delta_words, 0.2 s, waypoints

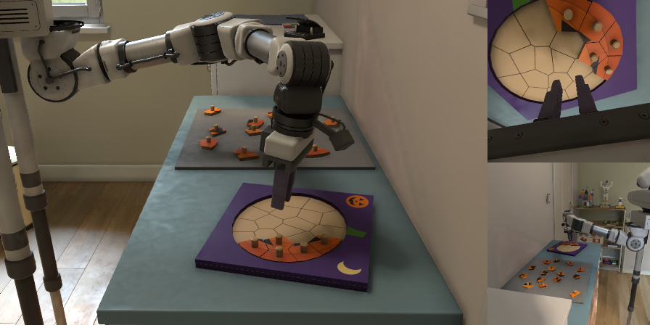R 57 374 751, -12 99 6, -40 0 -91, 22. Base. Camera 1229, 0 38 92, 100 1 0

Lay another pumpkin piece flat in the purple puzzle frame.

R right 7 up 7 away 56 tipnear 1 cw 1 open 10 B500500500
